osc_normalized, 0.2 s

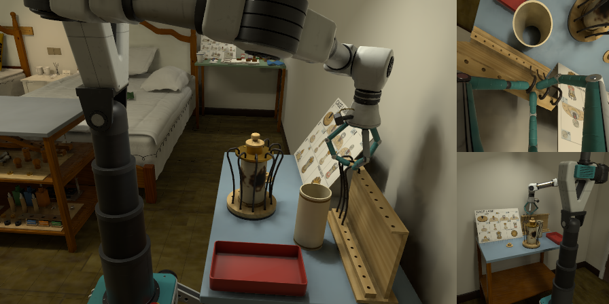R 667 -65 190, 1 4 -100, 5 100 4, 15, tips 0 -15 167, 12 7 167, -12 7 167. Base. Camera 338 -847 601, 0 91 -42, 100 2 2

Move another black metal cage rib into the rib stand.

[0.000, 0.000, 0.000, 0.000, 0.000, 0.000, 0.74, 0.000, 0.005, -0.003, 0.000, 0.000, 0.000, 0.000, 0.000, 0.000, 0.000, 0.000, 0.000]
